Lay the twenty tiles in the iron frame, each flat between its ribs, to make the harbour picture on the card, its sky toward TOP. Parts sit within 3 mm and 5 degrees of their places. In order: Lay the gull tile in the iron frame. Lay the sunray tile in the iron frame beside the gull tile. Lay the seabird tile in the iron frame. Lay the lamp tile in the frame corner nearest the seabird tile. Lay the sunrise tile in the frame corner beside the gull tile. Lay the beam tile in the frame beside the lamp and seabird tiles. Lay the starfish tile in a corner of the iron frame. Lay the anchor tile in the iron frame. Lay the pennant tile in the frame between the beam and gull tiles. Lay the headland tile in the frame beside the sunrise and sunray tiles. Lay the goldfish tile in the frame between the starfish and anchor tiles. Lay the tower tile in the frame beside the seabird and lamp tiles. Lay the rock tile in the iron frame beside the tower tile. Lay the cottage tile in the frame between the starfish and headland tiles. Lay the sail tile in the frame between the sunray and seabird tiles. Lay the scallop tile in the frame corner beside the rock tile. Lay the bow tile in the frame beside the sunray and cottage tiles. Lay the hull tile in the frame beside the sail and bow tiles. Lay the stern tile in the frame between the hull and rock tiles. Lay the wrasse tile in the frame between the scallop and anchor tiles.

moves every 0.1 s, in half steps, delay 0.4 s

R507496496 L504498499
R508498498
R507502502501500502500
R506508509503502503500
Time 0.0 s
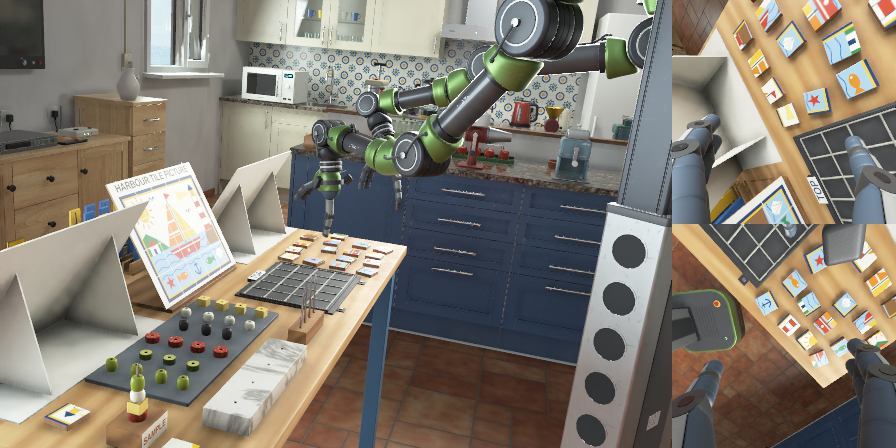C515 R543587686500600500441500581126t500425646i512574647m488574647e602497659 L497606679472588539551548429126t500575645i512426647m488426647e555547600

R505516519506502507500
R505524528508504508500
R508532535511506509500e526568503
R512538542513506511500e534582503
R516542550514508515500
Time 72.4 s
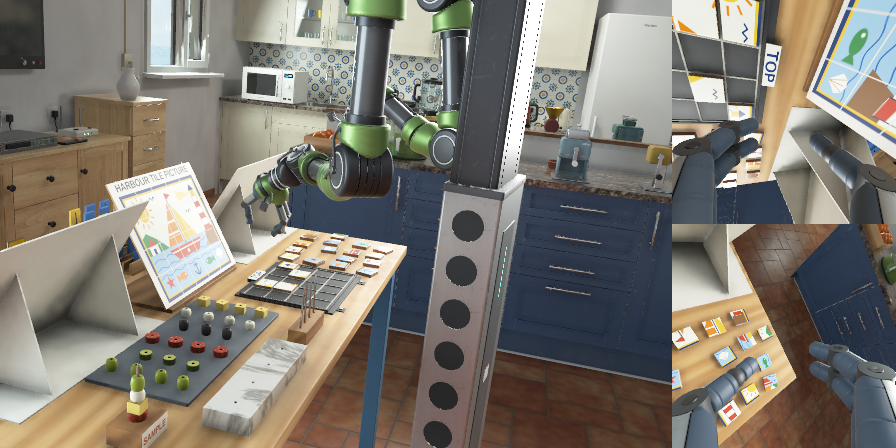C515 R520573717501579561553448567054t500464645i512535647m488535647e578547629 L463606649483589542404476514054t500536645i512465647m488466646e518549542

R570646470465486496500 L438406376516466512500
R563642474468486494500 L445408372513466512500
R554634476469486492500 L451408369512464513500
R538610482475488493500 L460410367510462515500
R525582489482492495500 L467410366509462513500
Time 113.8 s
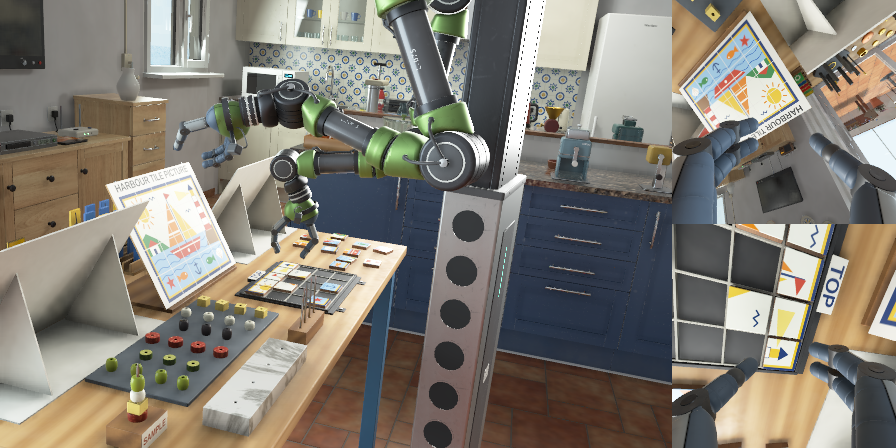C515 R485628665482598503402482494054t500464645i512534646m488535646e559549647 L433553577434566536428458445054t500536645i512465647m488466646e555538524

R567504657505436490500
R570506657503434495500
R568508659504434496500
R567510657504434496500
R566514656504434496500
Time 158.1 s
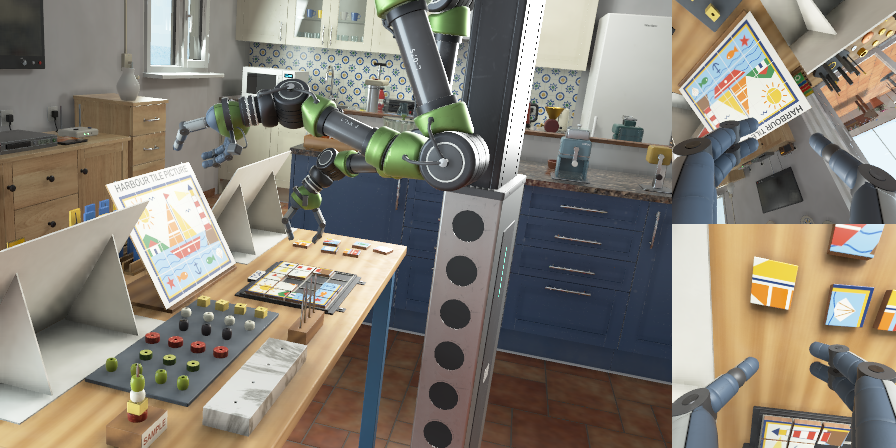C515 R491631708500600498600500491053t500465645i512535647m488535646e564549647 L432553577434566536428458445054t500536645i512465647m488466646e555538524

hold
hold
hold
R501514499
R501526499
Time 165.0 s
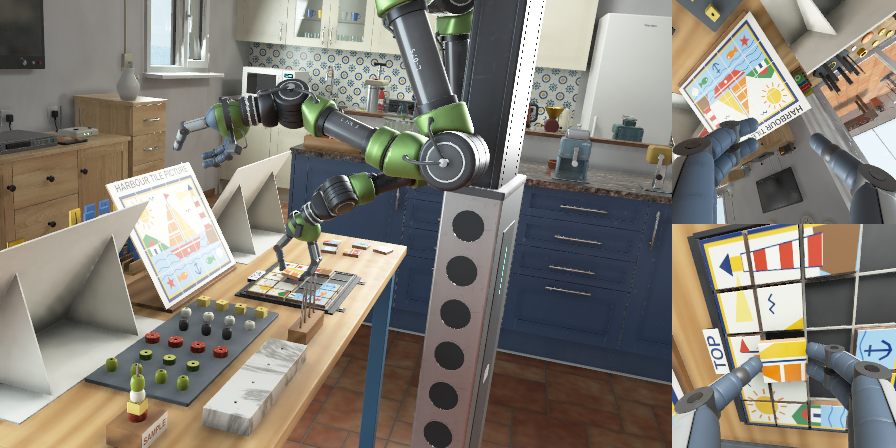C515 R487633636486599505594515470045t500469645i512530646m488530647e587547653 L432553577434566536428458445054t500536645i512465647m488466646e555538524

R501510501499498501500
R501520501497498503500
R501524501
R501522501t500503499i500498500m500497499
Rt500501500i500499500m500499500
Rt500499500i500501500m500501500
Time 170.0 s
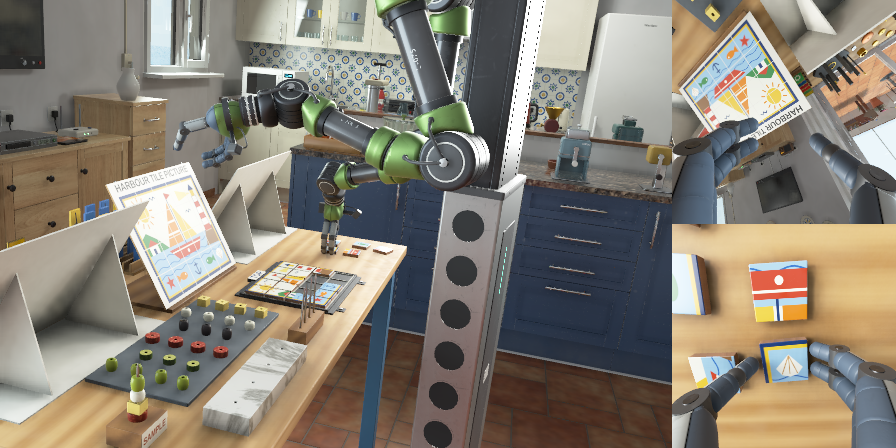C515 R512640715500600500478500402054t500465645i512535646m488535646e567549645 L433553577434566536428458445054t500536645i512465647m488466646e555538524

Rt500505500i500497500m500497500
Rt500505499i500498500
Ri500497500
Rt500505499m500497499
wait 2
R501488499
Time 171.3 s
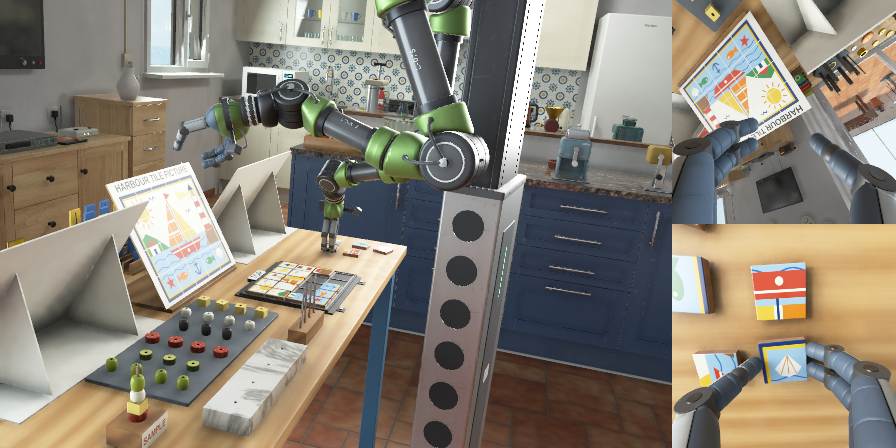C515 R512637715500600499478499402045t500469645i512530647m488530646e567549644 L432553578434566536428458445054t500536645i512465647m488466646e555538524

R519480344504506499500
R520492335504506499500
R520502335504506499500
R521512340503506497500
R519520350501506499500
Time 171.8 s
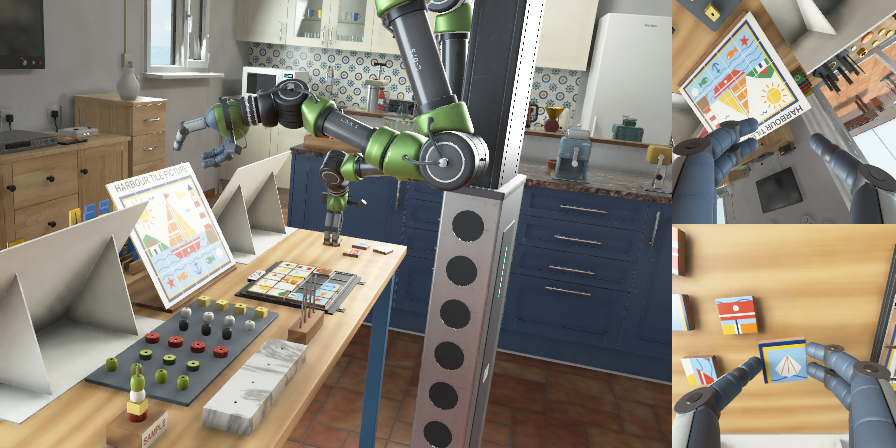C515 R514628696500600502476502403045t500469645i512530647m488531646e579548637 L432553577434566536428458445054t500536645i512465647m488466646e555538524

R517528381501506499500
R511530416
R506522452
hold
R502504493
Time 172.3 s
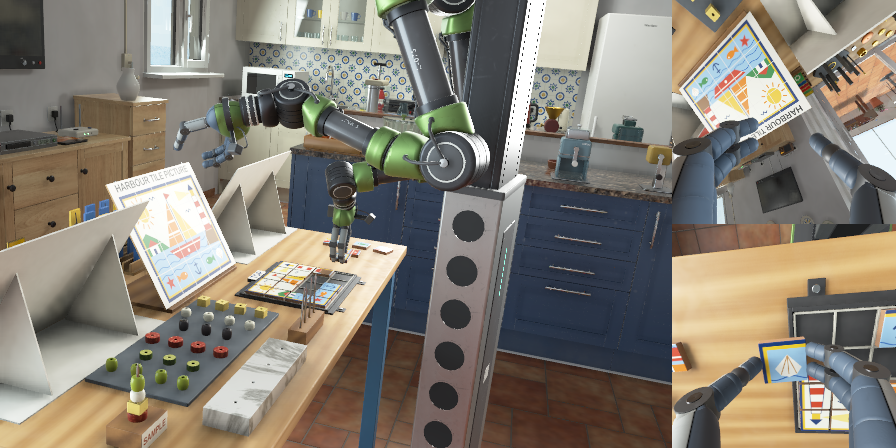C515 R518630662501600506472507404045t500469645i512530647m488531646e593545646 L433553577434566536428458445054t500536645i512465647m488466646e555538524

hold
hold
R500512500497502497500i500496499m500497500
R500524497495502494500
R500528497
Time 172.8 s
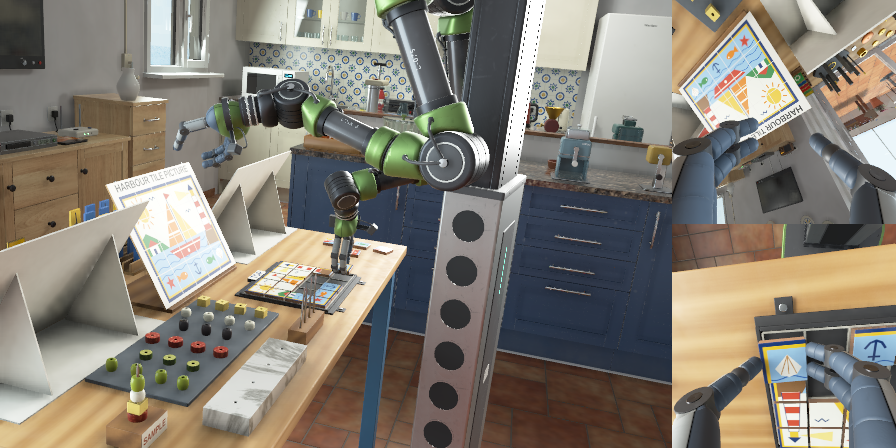C515 R519633654502600506470507405045t500469645i512530647m488531646e591546652 L433553577434566536428458445054t500536645i512465647m488466646e555538524

R500526497t500503500i500497500
Rt500501500i500499500m500499500
R500506500t500499500i500501500m500501500
Rt500498500i500502500m500503500
Rt500496500i500504500m500504500
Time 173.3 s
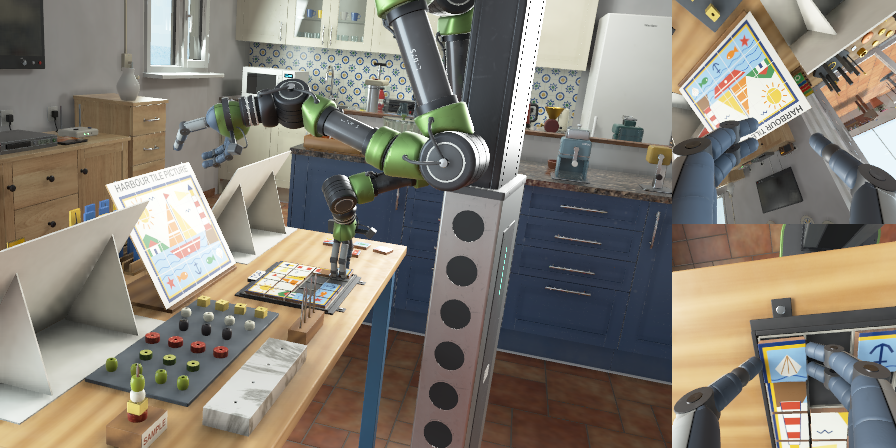C515 R519637653504600504470505405045t500469645i512530646m488531647e589546651 L433553577434566536428458445054t500536645i512465647m488466646e555538524

Rt500497500
hold
hold
hold
Rm500502500
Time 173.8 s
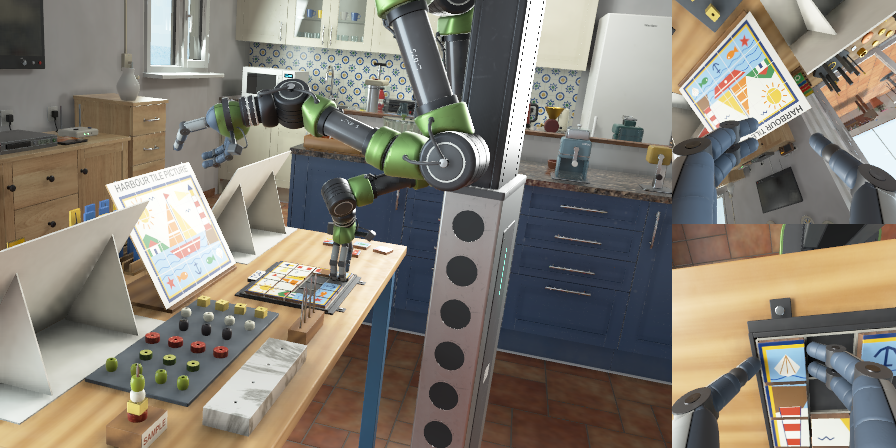C515 R519638653505600504470505405050t500466645i512533647m488533647e588547650 L433553577434566536428458445054t500536645i512465647m488466646e555538524

hold
Rm500501500
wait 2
R500484500
R503468503
R505458517
R509458540500502500500
R514464576500506500500t500499500
R522470609500508500500
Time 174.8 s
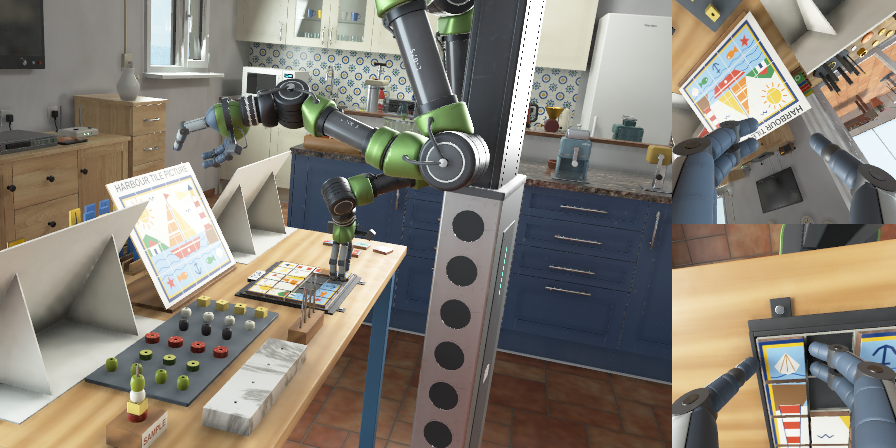C515 R519638653505600504470505405053t500465645i512534647m488535646e588547650 L433553577434566536428458445054t500536645i512465647m488466646e555538524

R531478635500512503500
R540484651500514503500
R553492659501516504500
R562498661501518504500
R577506656501520504500
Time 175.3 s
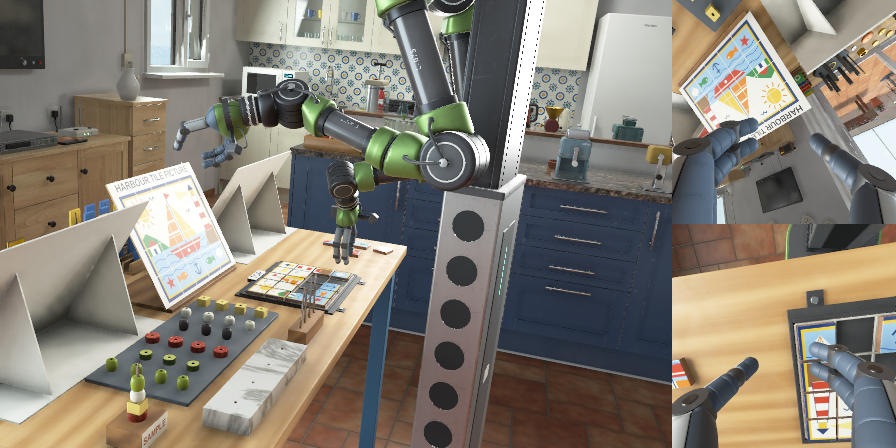C515 R522629667505600502466504406054t500464645i512534647m488535646e594545646 L433553577434566536428458445054t500536645i512465647m488466646e555538524

R590512650500522503500
R601520638500520503500
R607526624501520501500
R592530595501516501500
R570530567
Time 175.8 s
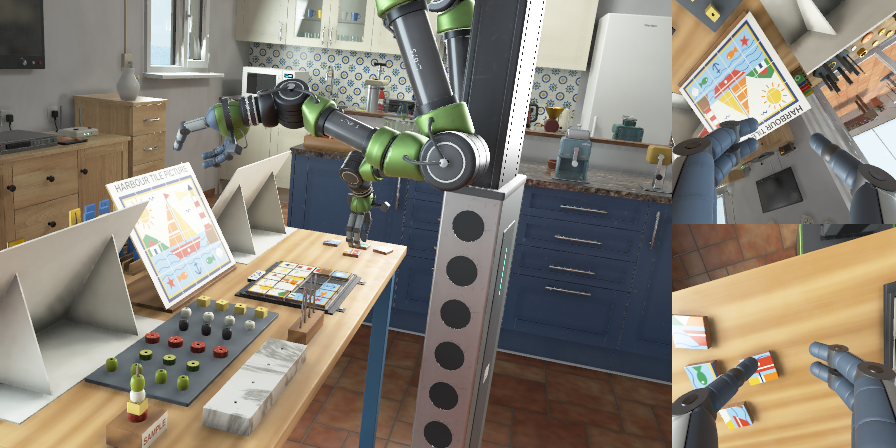C515 R534628700501600500454500411054t500464645i512534647m488535646e586546629 L433553577434566536428458445054t500536645i512465647m488466646e555538524

R540522536503506500500
R519512518
hold
hold
hold
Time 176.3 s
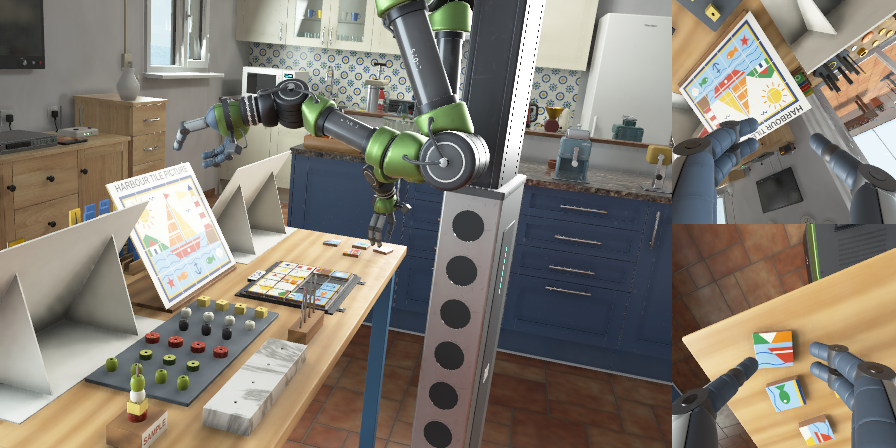C515 R553634722499600498444498417054t500464645i512534647m488535646e571548632 L433553578434566536428458445054t500536645i512465647m488466646e555538524

hold
hold
R499512499
R499524499
R499530499
R500526500
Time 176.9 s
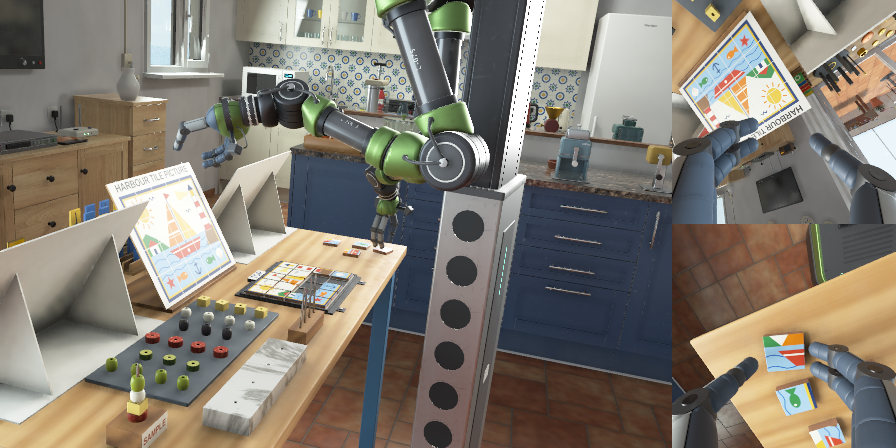C515 R554635724499600500443499417054t500464645i512534647m488535646e570548633 L433553577434566536428458445054t500536645i512465647m488466646e555538524

R500516500
R501508499
hold
Rt500505500i500495500m500495500
hold
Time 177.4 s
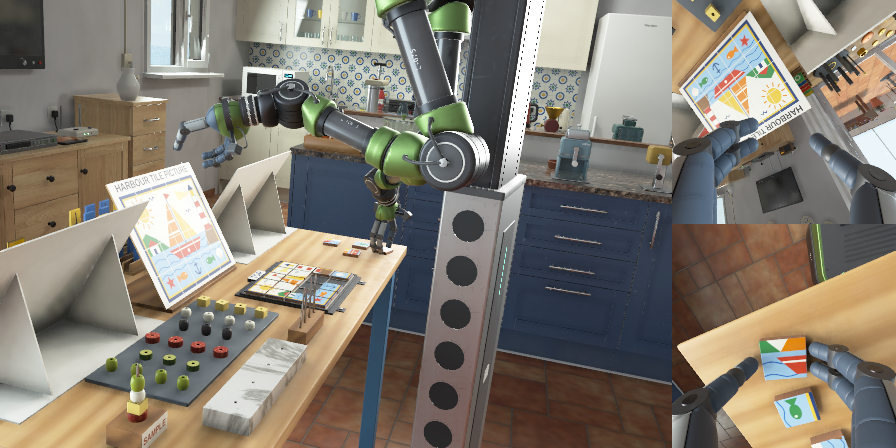C515 R554639724499600500444499417054t500464645i512534647m488535646e569549635 L433553577434566536428458445054t500536645i512465647m488466646e555538524

Rm500495500
Rt500501500i500499500m500499500
Rt500504500i500497500m500497500
Rt500504499
Ri500496499
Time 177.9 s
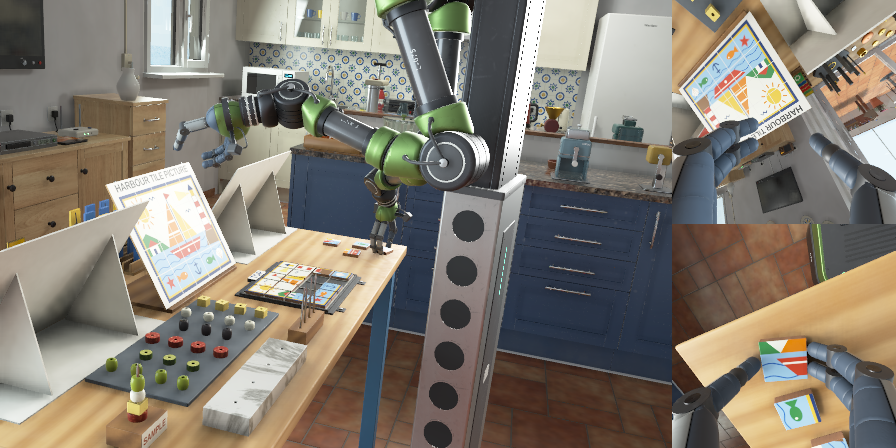C515 R554640724499600500443499418048t500467645i512532647m488532647e569549635 L433553577434566536428458445054t500536645i512465647m488466646e555538524

Rt500504499m500496499
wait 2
R501488499
R500472497
R495458488499508499500
R486456472497520500500
R471458449497540500500
R456464424496560501500
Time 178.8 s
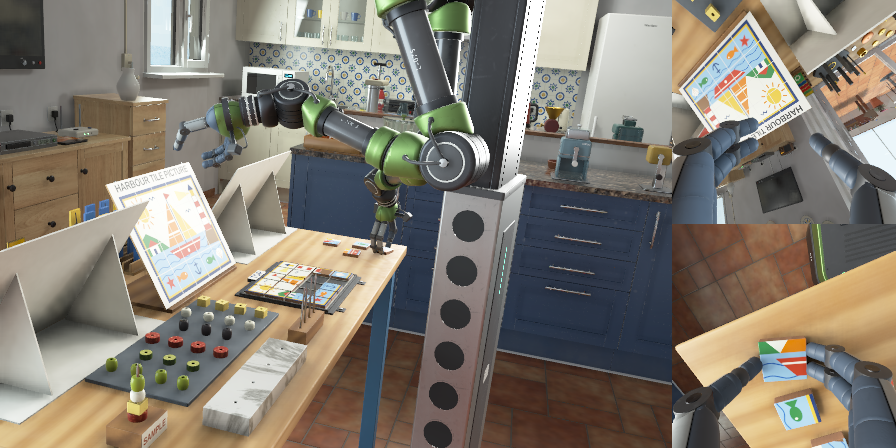C515 R554640724499600500443499418045t500469645i512531646m488530646e569549635 L433553577434566536428458445054t500536645i512465647m488466646e555538524

R441472397494582500500
R430478378494598500500
R425484364496604504500
R424486359496606511500
R426492359498604525500
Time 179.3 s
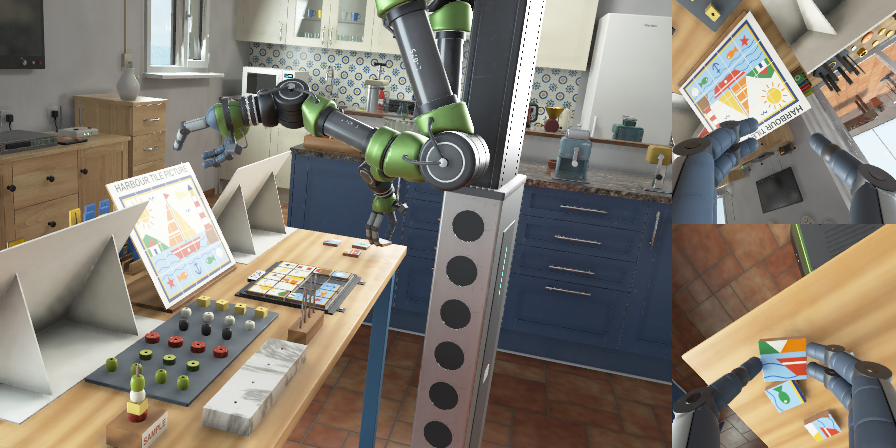C515 R550631716499600498428498430045t500469645i512531646m488530646e573548631 L433553577434566536428458445054t500536645i512465647m488466646e555538524

R428494361498604534500
R433498364494608532500
R434498371483612523500
R435500376470612508500
R430502378461610495500
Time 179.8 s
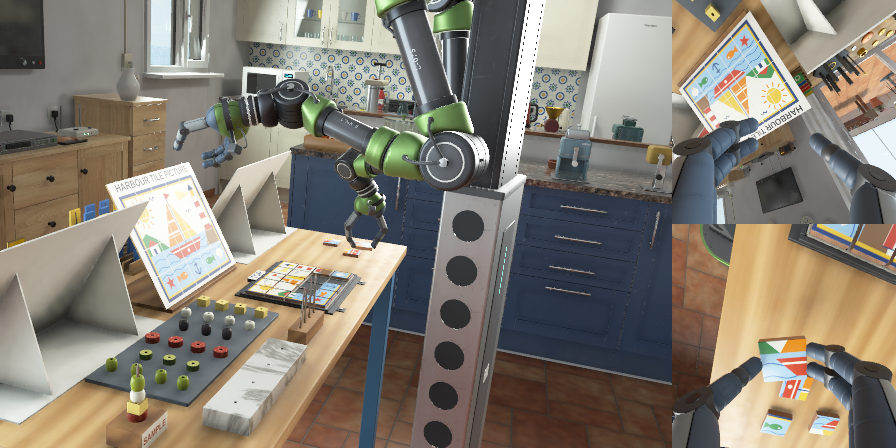C515 R533628689491600501400491498045t500469645i512531646m488530646e581547631 L432553578434566536428458445054t500536645i512465647m488466646e555538524

R423506373456604477500
R419506369457598466500
R419508363462598469500
R423510362473600479500
R433514373481596487500
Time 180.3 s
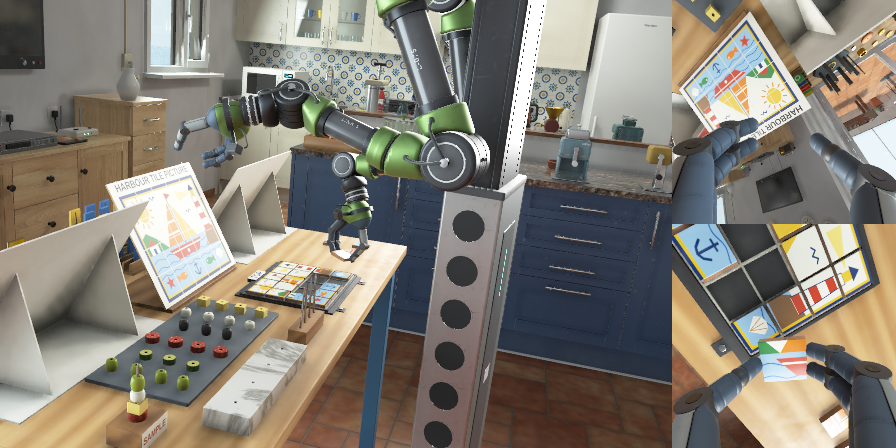C515 R518628661481598504432484571045t500469645i512531646m488530646e590545633 L433552577434566536428458445054t500536645i512465647m488466646e555538524

R443514390488586492500
R457516418490566495500
R469518444493546498500
R481514469494526500500
hold
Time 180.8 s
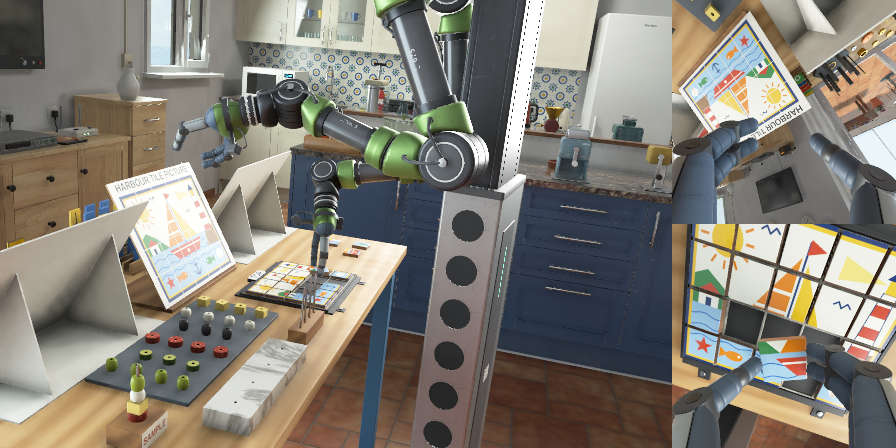C515 R502630633497599490497510599045t500469645i512531646m488530646e583548643 L432553577434566536428458445054t500536645i512465647m488466646e555538524

hold
hold
R500498500499500501500
hold
hold
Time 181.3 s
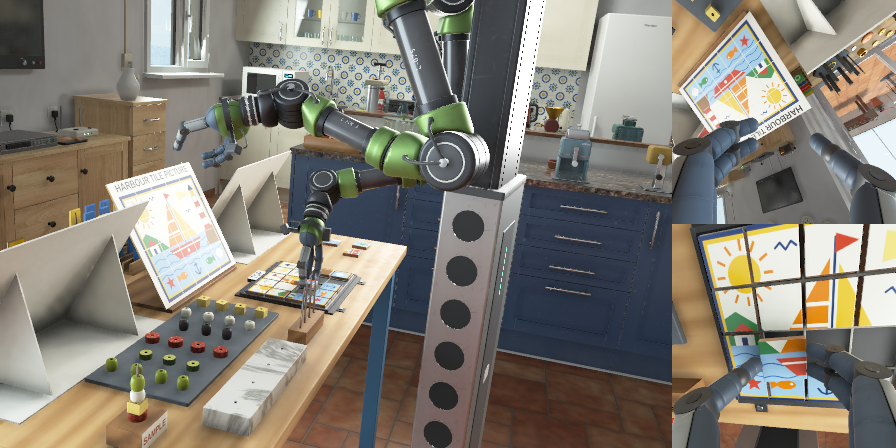C515 R496633621496599487529514595045t500469645i512531646m488530646e583548646 L432553577434566536428458445054t500536645i512465647m488466646e555538524

R501510499
R501522499
R501526499
R501522499500498500500t500503500i500498500m500497500
Rt500501500i500499500m500499500
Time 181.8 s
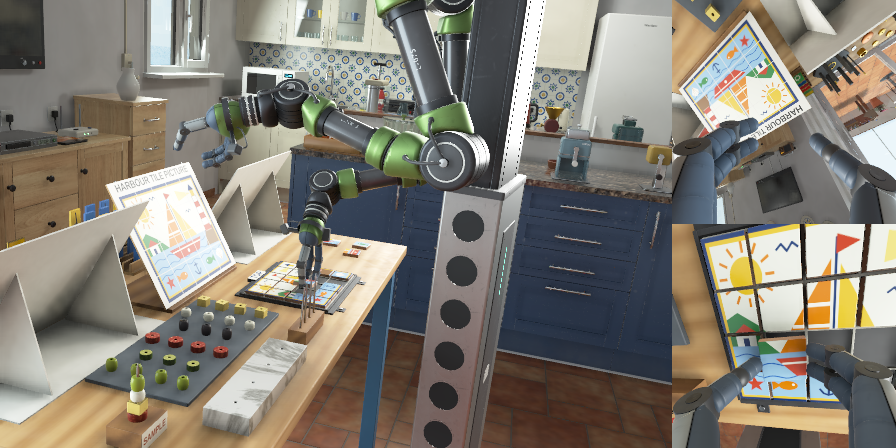C515 R495633621496599486530515594045t500469645i512531646m488530646e583548646 L433553577434566536428458445054t500536645i512465647m488466646e555538524

Rt500499500i500501500m500501500
Rt500498500i500502500m500502500
Rt500497500i500503500m500503500
hold
Rm500503500
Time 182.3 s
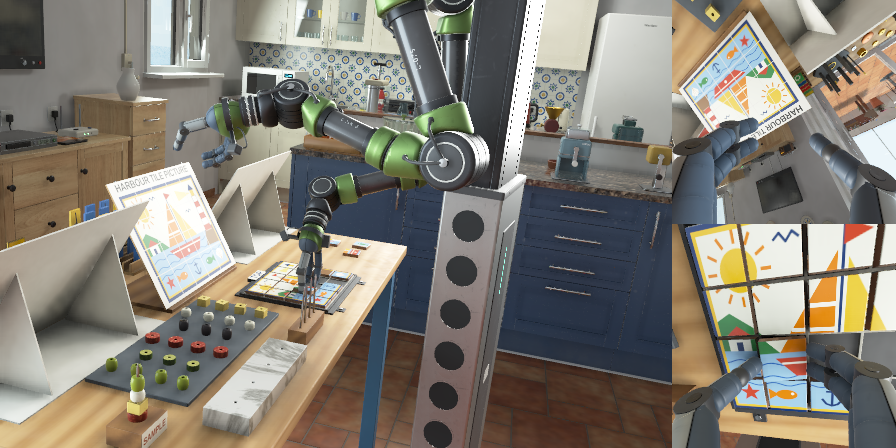C515 R495638621496599486529515595045t500468645i512531646m488531646e581548646 L432553577434566536428458445054t500536645i512465647m488466646e555538524

Ri500502500
hold
Rm500502500
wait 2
R501486501i500502500
R503470503
R507458517501500499500i500501500
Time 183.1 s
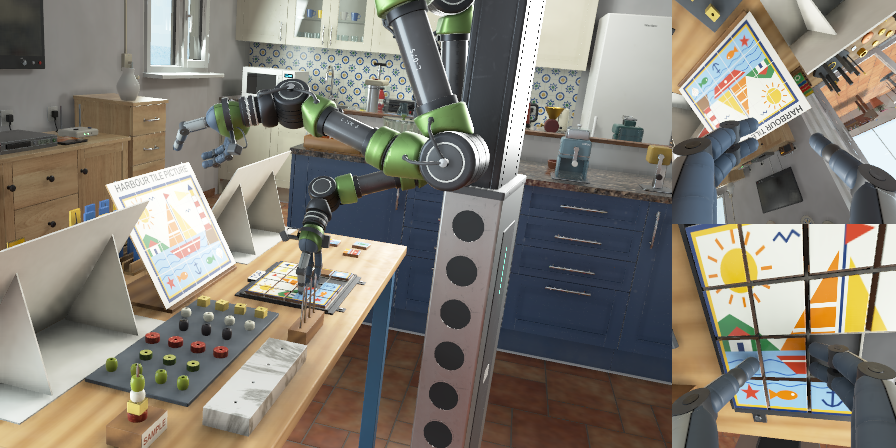C515 R495638621496599486529515595052t500465645i512534646m488534646e581548646 L432553577434566536428458445054t500536645i512465647m488466646e555538524

R515458538t500499500
R527464572504500499500
R539472604504498499500
R550480632507498499500
R557488649509498498500
R560494658510498496500
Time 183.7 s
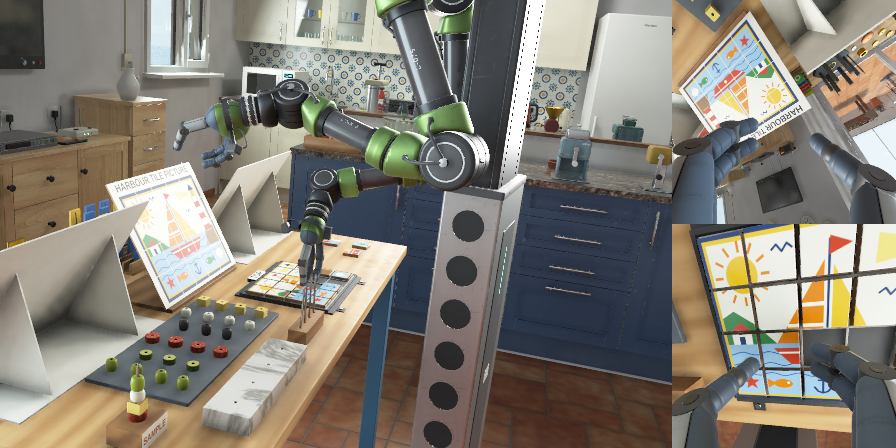C515 R496632624496599486529514595053t500465645i512535646m488535646e584548645 L432553577434566536428458445054t500536645i512465647m488466646e555538524

R562500661510498496500
R562504664510496496500
R562508664510496496500
R562512664510496496500
R562516664512498495500
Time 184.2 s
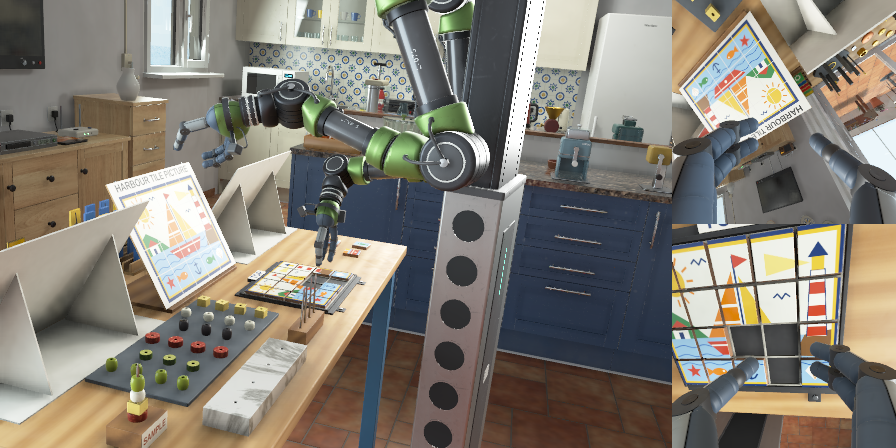C515 R506628651497599490528511595054t500464645i512535646m488535646e586547635 L433553577434566536428458445054t500536645i512465647m488466646e555538524

R561518660512498495500
R557522649
R547526619507498496500
R534526587
R520518549
